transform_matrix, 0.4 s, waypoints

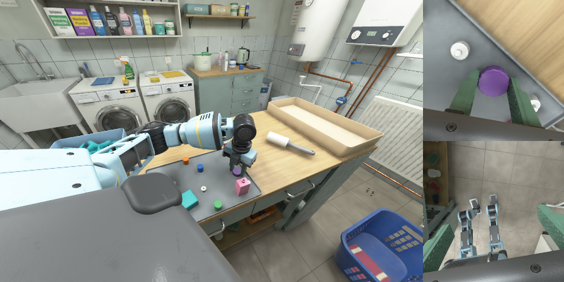R 388 -191 343, 0 0 -100, 0 -100 0, 110. L 512 270 20, 1 -1 -100, 17 -99 1, 38. Base. Head 47 38. Camera 177 63 471, 53 58 -62, 73 -68 0
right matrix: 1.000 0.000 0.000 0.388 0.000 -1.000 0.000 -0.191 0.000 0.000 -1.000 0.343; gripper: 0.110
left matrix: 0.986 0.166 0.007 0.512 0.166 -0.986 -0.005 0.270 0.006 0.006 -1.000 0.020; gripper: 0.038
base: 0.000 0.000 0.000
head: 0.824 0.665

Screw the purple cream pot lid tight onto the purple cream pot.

left matrix: 0.947 0.321 0.007 0.507 0.321 -0.947 -0.004 0.303 0.006 0.006 -1.000 0.054; gripper: 0.028
